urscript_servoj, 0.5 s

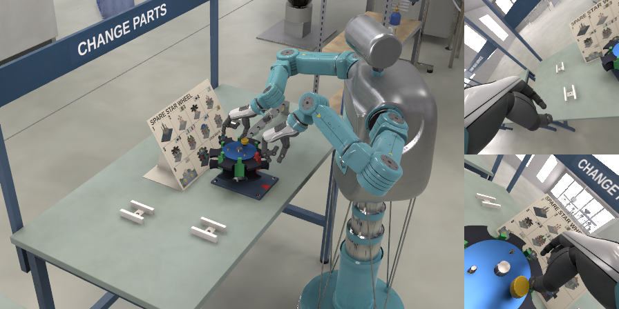R joints 83 37 -90 116 30 -89 92, 522 -140 171, 19 -3 -98, 96 -19 19, 33, tips 12 17 124, 15 86 126, 6 43 74. L joints 114 76 -81 132 81 -87 56, 402 299 347, 0 0 -100, -100 0 0, 6, tips 15 -32 124, 16 -62 125, 6 -44 74. Torso joints 373. Base. Camera 540 1841 1348, -1 -84 -54, -100 0 1
servoj([1.4428, 0.6387, -1.5717, 2.0203, 0.5266, -1.5450, 1.6054]) # right
rq_move(167) # right
set_thumb([0.012, 0.017, 0.124]) # right
set_index([0.015, 0.086, 0.126]) # right
set_middle([0.006, 0.043, 0.074]) # right
servoj([1.9815, 1.3309, -1.4092, 2.2989, 1.4206, -1.5156, 0.9698]) # left
rq_move(239) # left
set_thumb([0.015, -0.032, 0.124]) # left
set_index([0.016, -0.062, 0.125]) # left
set_middle([0.006, -0.044, 0.074]) # left
set_torso([0.373])
set_base([0.000, 0.000, 0.0000])

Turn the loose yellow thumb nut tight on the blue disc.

servoj([1.4363, 0.6271, -1.5803, 2.0524, 0.5157, -1.4797, 1.5429]) # right
rq_move(126) # right
set_thumb([0.014, 0.001, 0.124]) # right
servoj([1.9805, 1.3317, -1.4100, 2.2961, 1.4202, -1.5141, 0.9666]) # left
set_middle([0.006, -0.044, 0.073]) # left
set_base([0.000, 0.000, 0.0003])
